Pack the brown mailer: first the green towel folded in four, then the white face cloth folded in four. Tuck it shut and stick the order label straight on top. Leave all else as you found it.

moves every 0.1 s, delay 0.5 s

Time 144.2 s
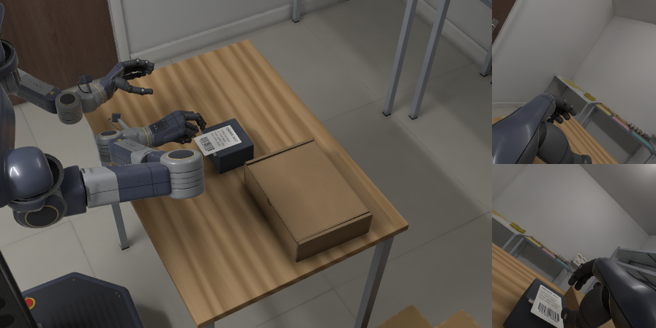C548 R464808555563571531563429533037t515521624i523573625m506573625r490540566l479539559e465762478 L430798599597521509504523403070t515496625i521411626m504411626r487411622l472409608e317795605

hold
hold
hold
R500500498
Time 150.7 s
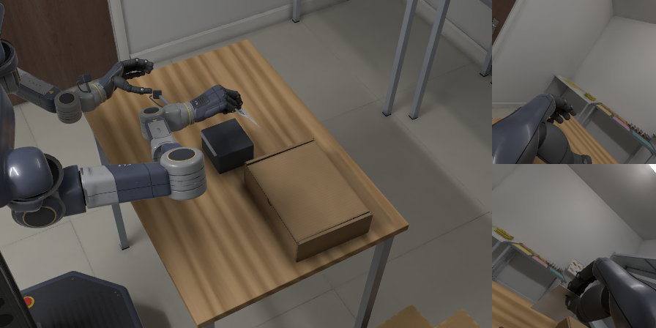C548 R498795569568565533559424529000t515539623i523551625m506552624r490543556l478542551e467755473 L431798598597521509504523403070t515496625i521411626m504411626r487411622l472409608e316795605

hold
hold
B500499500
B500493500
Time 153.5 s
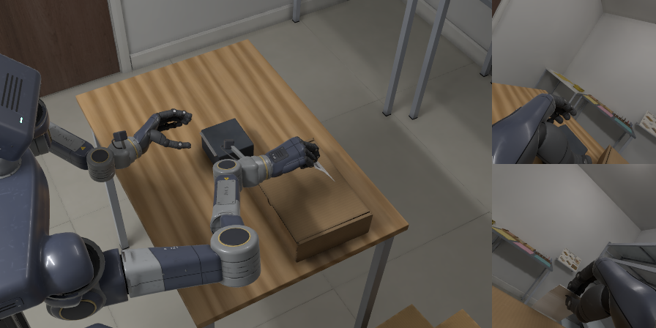C548 R539796520567567531561426528000t515539623i523551625m506552624r490543556l478542551e495756422 L461798546597521508503523403070t515496625i521411626m504411626r487411622l472409608e347794555

R489515494
R488517494
R490517494
R490517494
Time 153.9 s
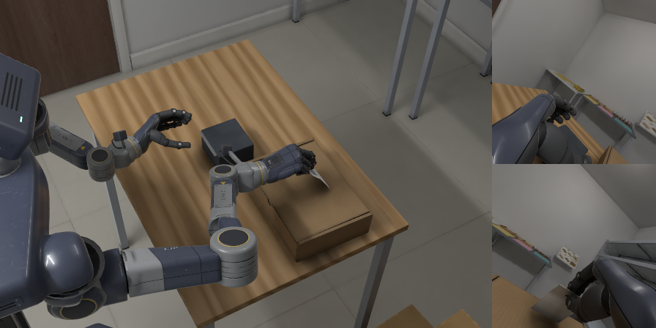C548 R538803519568567529562426526000t515540623i523551625m506552624r490543556l478542551e494761424 L461798547597521508503523403070t515496625i521411626m504411626r487411622l472409608e346794555

R491516495e498508502
R494512496e498505504
R496508497
R498504498
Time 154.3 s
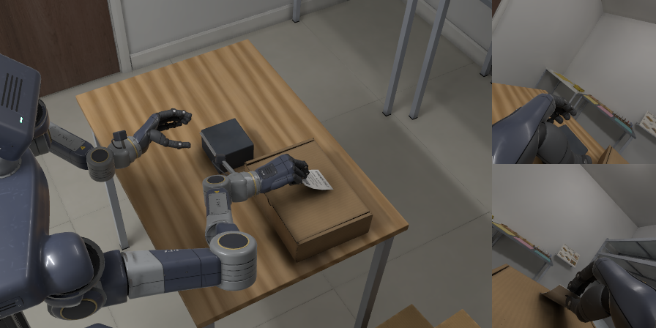C548 R533811517568567530562426526000t515540623i523551625m506552624r490543556l478542551e493765424 L461798546597521508503523403070t515496625i521411626m504411626r487411622l472409608e346795555

hold
hold
R500498499499499501500t500506498i500496499m500498499
R500498499498499503500t500502500i500499500m500499500
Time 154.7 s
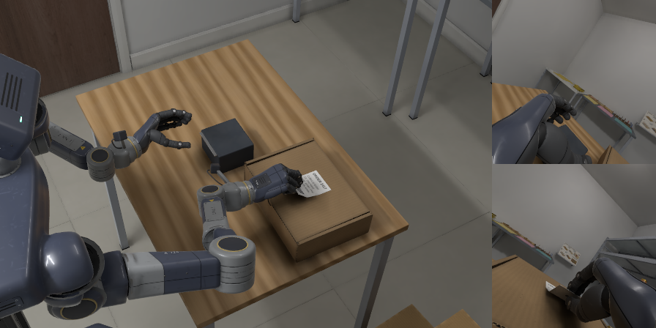C548 R530816516568567530562426526000t515540623i523551625m506552624r490543556l478542551e493768424 L461798547597521508503523403070t515496625i521411626m504411626r487411622l472409608e346794555

R501498499498499505500t500499500i500501500m500501500
R502498499497498507500t500498500i500502500m500502500
R502498500496498509500t500496500i500504500m500504500
R503498500496498510500t500495500i500505500m500505500
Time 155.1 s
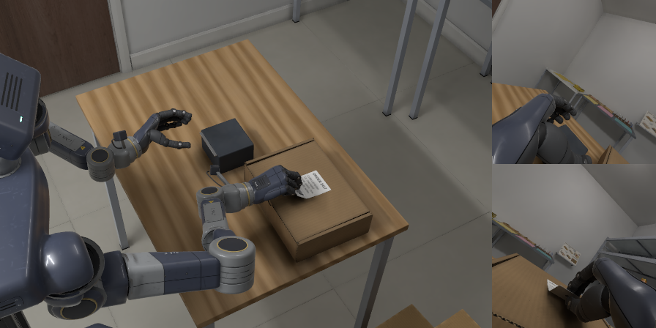C548 R530817516567568530562426527000t515540623i523551625m506552624r490543556l478542551e493768424 L461798547597521508503523403070t515496625i521411626m504411626r487411622l472409608e346794555

R503499500495498511500t500485500i500515500m500513501r500498504l500498504
R503499500494499512500t500483500i500514500m500513501r500499503l500499503e502487499
R504499501494500513500t500484500i500511500r500498507l501498506
R504500502493500515500t500488500r500499504
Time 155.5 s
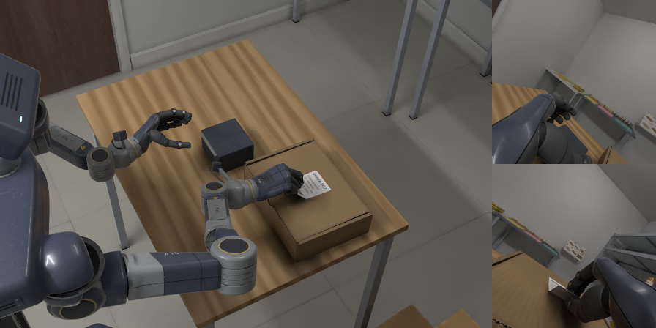C548 R531817516559576527569435532001t515537624i523553625m506554624r490543556l478542551e494765422 L461798546597521508503523403070t515496625i521411626m504411626r487411622l472409608e346794555

R504499501493500516500r500500504l500500503e499486505
R503500501493499516500t500496500m500501500r500500502l500500502 Le501497500
R504501501493500516500t500500501r500500502l500500502 L499500499
R504502501492500516500t500502500l501499502
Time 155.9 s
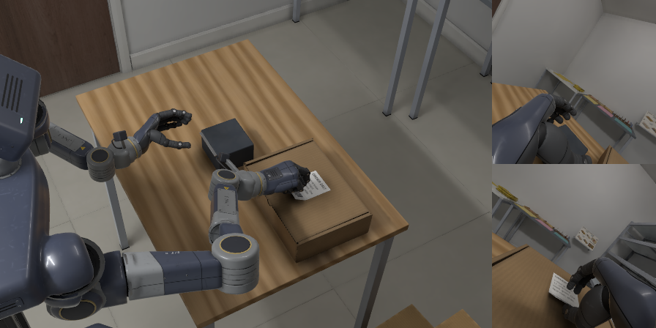C548 R532817517544587521579451537031t515521624i523567625m506568625r490542560l478540554e495760421 L461798546597521508503523403070t515496625i521411626m504411626r487411622l472409608e347795555

R505500502492500516500t500504500r500500502
R504501501493500515500t500505500r500499501
R503502501494500514500t501505500r500499501e494501519
R503504500495499512500t501502500m500499500
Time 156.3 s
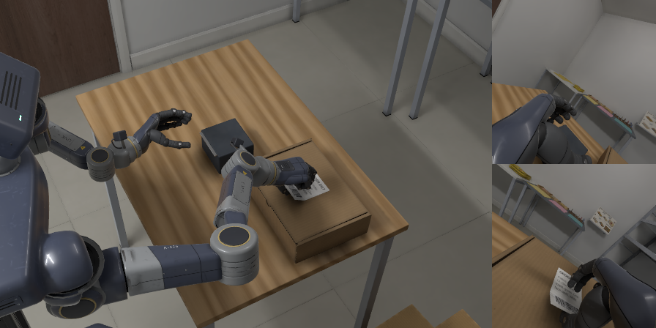C548 R534818517521597511588476542039t515515624i523569625m506569625r490541564l478540558e494756423 L461798546597521508503523403070t515496625i521411626m504411626r487411622l472409608e346794555

R502504500497499507500t501508499i500497499m500496499r500500499l500500499
R500504499499500502500t501510499i500495499m500495498r500500498l500500498
R498503497t500508499i500498499m500498499
R497502496t500500501i500505501m500505501r500500501l500500501
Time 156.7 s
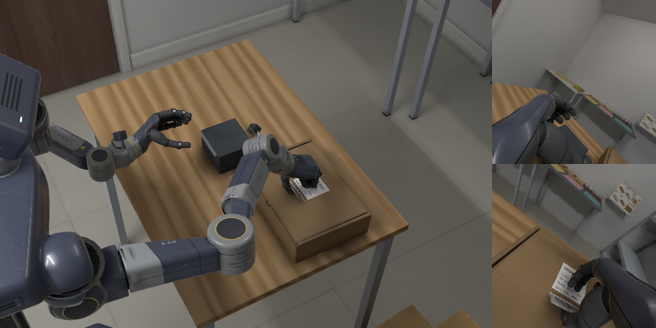C548 R535819518498600499590502543035t514518624i523569625m506569625r490540566l479539559e492756430 L461798546597521508503523403070t515496625i521411626m504411626r487411622l472409608e346795556

R498502497t500494501i500510501m500510501
R498501497m500508501
R497501496t500490500i501514501m501511501
R496501496t500492500i501511501
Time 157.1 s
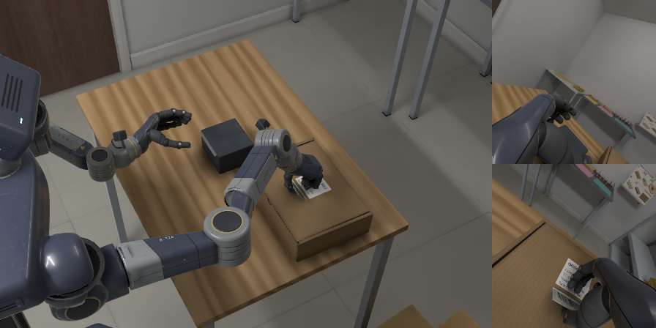C548 R534820518491600497590509544025t515525623i523565624m506565624r490540564l479539558e491757433 L461798546597521508503523403070t515496625i521411626m504411626r487411622l472409608e347795556

R497502497t500493500i501516501m501512501
R498502497t500498500m500509501
R498503497t500497500i501514500m500510501
Rm500507501
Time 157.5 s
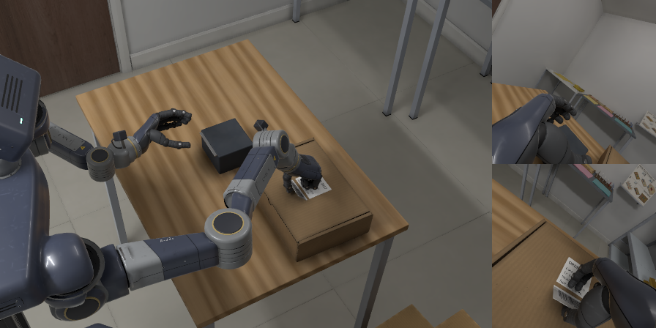C548 R533820518492600497590509544037t515520624i523571624m506573624r490540566l479539560e492757432 L461798547597521508503523403070t515496625i521411626m504411626r487411622l472409608e347795556

R500503498m500506501
hold
Ri500502500m500504501
Ri500500501
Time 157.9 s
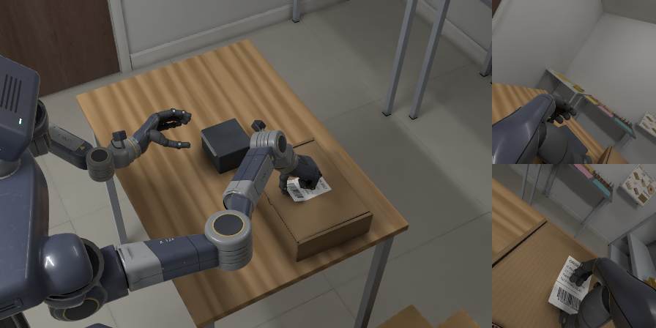C548 R532819517492600497590508544053t515514624i524582625m507582625r490540566l479539560e492757431 L461798546597521508503523403070t515496625i521411626m504411626r487411622l472409608e347795556

Ri500499501m500503501
R500500498i500498501
R501496498i500497500m500502501
R507494500501500497500i499496500m500501501
R513493502503500494500i500496500m500498500
R516497503503500493500m500496499
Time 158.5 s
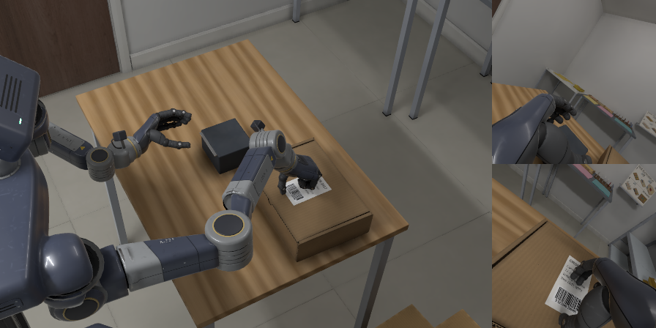C548 R532819517492600497590508544058t515512624i524587626m506584625r490540566l478539560e492757431 L461798547597521508503523403070t515496625i521411626m504411626r487411622l472409608e347795556

R516502503503500494500m500496499
R510507502502500496500
R504510501t500498500i500501499m500501500e498503505
R500507500501500499500
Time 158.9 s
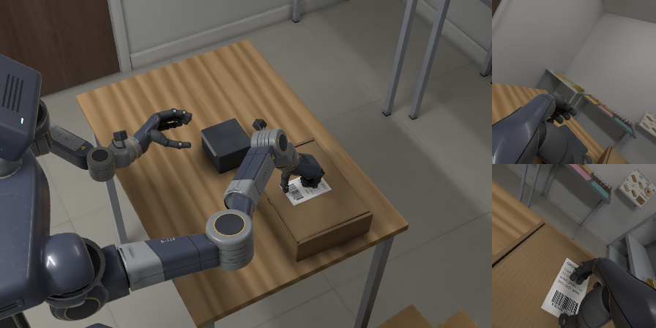C548 R536817518496600499590504544057t515512624i524583626m506585626r490540566l479539560e492756431 L461798547597521508503523403070t515496625i521411626m504411626r487411622l472409608e346795556

R499504499t500497500i500504500m500504500
R499505498t501496500m500504500
Rt501496500
Rt501495500
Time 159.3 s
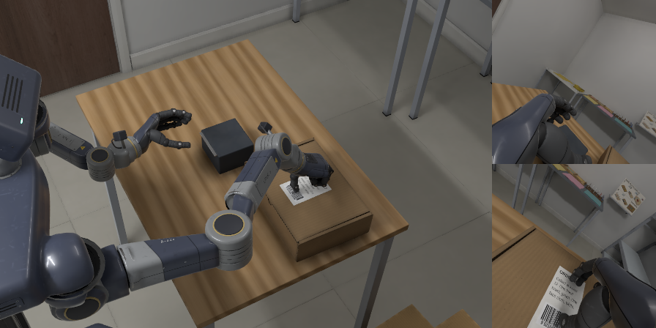C548 R541820520502600501590497544055t515511624i524581626m506581625r490540566l479539560e491758432 L461798547597521508503523403070t515496625i521411626m504411626r487411622l472409608e346795556

Rt501492501i500503500m500504501
hold
Rt500491501m500505501
Rt500492500m500504500
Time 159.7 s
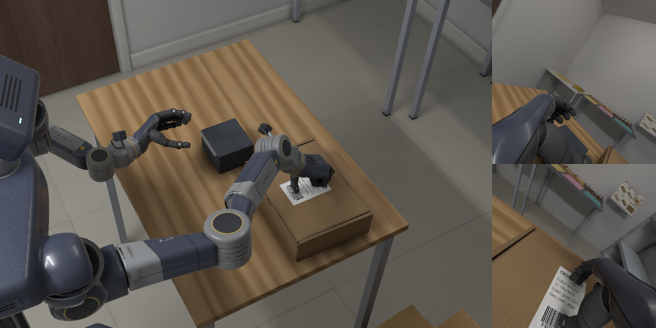C548 R541820520503600502590497544059t515511624i524585626m506585625r490540566l479539560e491758432 L461798547597521508503523403070t515496625i521411626m504411626r487411622l472409608e346795556

Rt500490499i500502500m500506500
Rt500491499m500506500
Rt500490499i500503500m500506500
Rt500494499
Rt500498500i500501500m500503501
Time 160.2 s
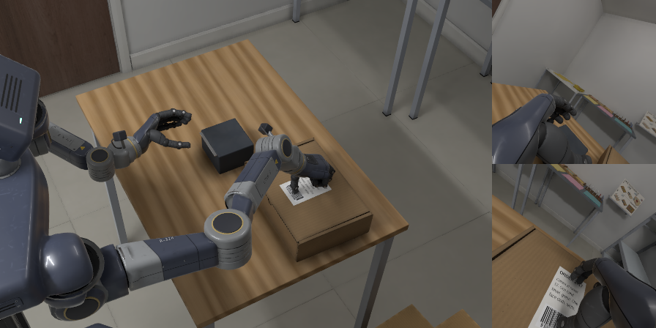C548 R541820520503600502590497544067t515506625i524588626m506588626r490540566l479539560e491758432 L461798547597521508503523403070t515496625i521411626m504411626r487411622l472409608e347795556

Rt500508501i499497500m500498500r500500499l500500499
Rt500515501i499494500m500495500r500500497l501500497
Rt501522501i499492500m500492500
Rr500500497l501501497
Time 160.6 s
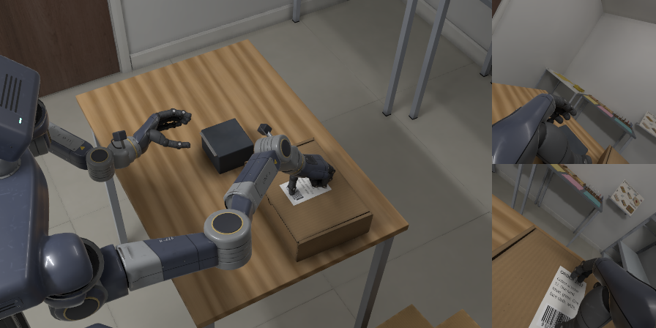C548 R541820520503600502590496544079t515497624i524591626m506591625r490540566l479539560e491758432 L461798546597521508503523403070t515496625i521411626m504411626r487411622l472409608e347795556

R500503499t501513500i500499500m500498500r500500497l501501497
R501499499t500506500i500503500m500503500
R500493498t500502500i500504500r500500498l500500498
R496482493501500498500t500498500i500504500m500504500r499500500l501500500
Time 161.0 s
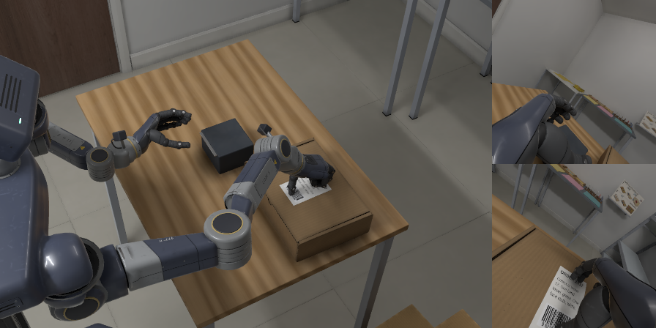C548 R541820520503600502590497544070t515501625i523586626m506587625r490540563l479539557e491758432 L461798546597521508503523403070t515496625i521411626m504411626r487411622l472409608e347795556

R491473487501499498500t500495500i501503500r500500502l500500503
R484472477502497497500t500490500i501506500m500506501
R479475468502496496500t500493500i500503500m500503501r500500502l500499502e509480456
R477477464502495496500t500492499i500506499m500506500r500500502l500500502e506479453
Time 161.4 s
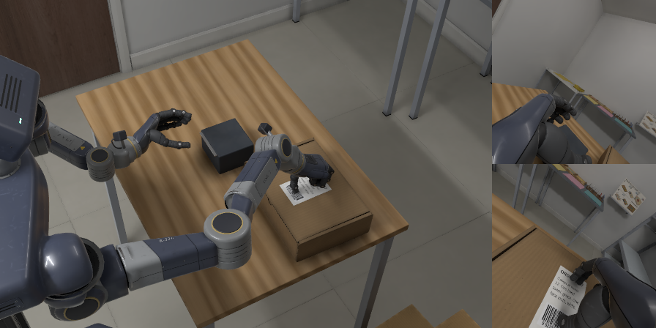C548 R541819520502600502590497544060t515511625i523586626m506587625r490540561l479540554e491757432 L461798547597521508503523403070t515496625i521411626m504411626r487411622l472409608e347795556

R476478464502495497500t500494500i500505500m500505500r500500502l500500502e503483456
R476477464502495497500t500495500i500505500r500500502l500500502e500485457
R476477464502495496500t500496500i500504500m500503500r500500502e496484456
R475478464503495496500m500502500e492484457
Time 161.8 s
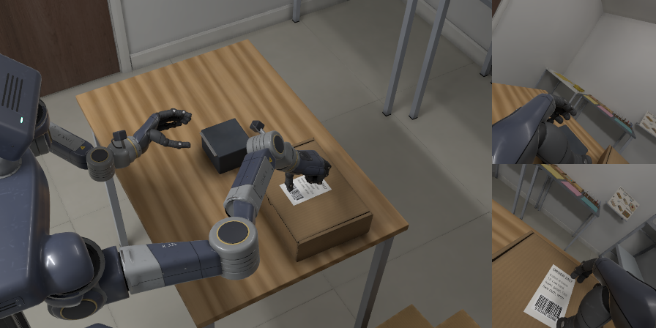C548 R535808511507600504588492547074t515503625i524591626m506592626r490540563l479539557e495750418 L461798547597521508503523403070t515496625i521411626m504411626r487411622l472409608e346795556

R476478466502496497500t500498500i500502500m500503500
R482482473501497498500
R488488481501497499500
R494494491
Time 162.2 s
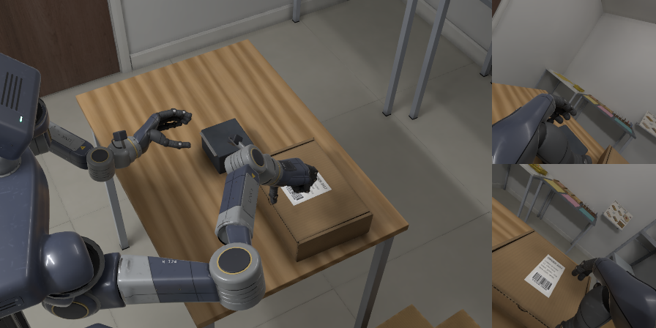C548 R525798495513599509583484553085t515496625i524597625m506597626r490540565l479539559e495742398 L461798547597521508503523403070t515496625i521411626m504411626r487411622l472409608e346794555

R498498497
hold
hold
hold
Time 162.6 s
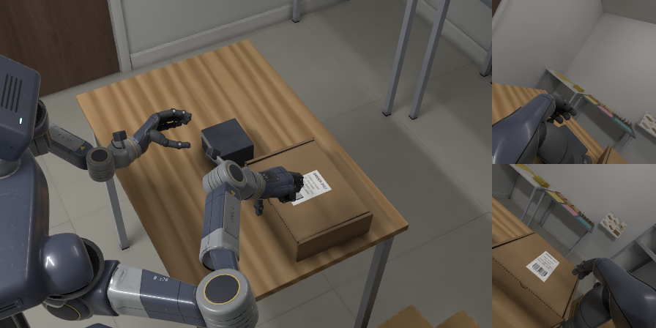C548 R517791483517598512580479557090t515494625i524599625m506599626r490540566l479539559e491737383 L461798546597521508503523403070t515496625i521411626m504411626r487411622l472409608e346795556

hold
hold
hold
hold
